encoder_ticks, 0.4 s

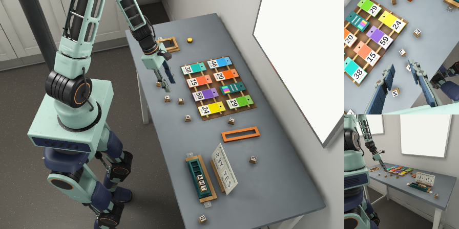R joints -68 33 -4 129 -58 26 134, 296 304 96, 39 -11 -91, -25 -97 1, 42. Torso joints 433. Base. Camera 448 -629 1199, -9 57 -82, 99 14 0
1273,2422,2008,3511,1386,2344,3573,42,433,0,0,2048

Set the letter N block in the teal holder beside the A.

1190,2456,2048,3479,1384,2355,3595,42,433,0,0,2048
